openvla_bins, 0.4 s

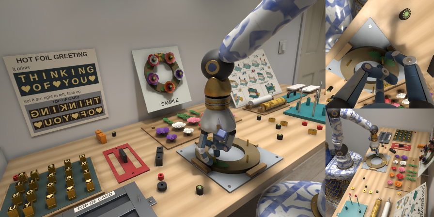R 152 136 506, 10 94 32, -75 -14 64, 35, tips 0 29 102, 21 12 147, -21 12 147. Base. Camera 344, -9 -94 -32

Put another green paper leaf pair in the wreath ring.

110 97 158 129 136 131 65 128 128 128 128 128 128 128 128 128 128 128 128
